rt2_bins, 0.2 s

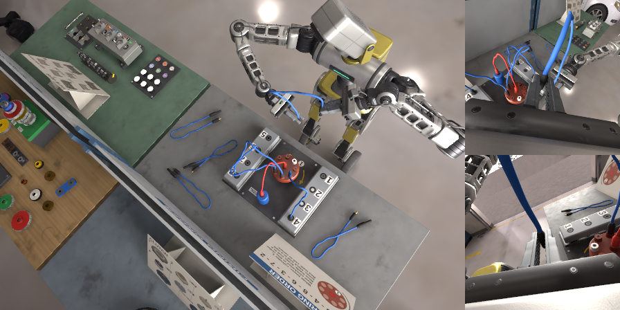R 343 -33 275, 1 97 -25, 99 -5 -16, 11. L 347 69 490, 48 -71 -51, -83 -56 0, 11. Base. Camera 874 318 1539, -17 -35 -92, -65 74 -16

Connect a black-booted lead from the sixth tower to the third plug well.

0 141 124 117 121 122 105 255 140 127 96 129 130 131 255 128 128 128
